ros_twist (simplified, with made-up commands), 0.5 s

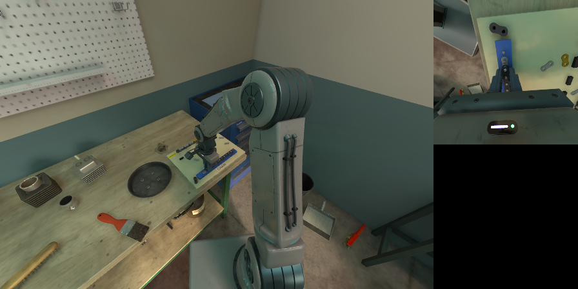R 467 133 43, 0 0 -100, 80 59 0, 14. Base. Camera 5 141 643, 71 -8 -70, -11 -99 0

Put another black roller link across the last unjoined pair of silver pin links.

twist: {linear: {x: -0.002, y: 0.001, z: -0.004}, angular: {x: 0.00, y: 0.00, z: 0.00}}
gripper: {position: 0.024}
cmd_vel: {linear: {x: 0.000, y: 0.000}, angular: {z: 0.000}}
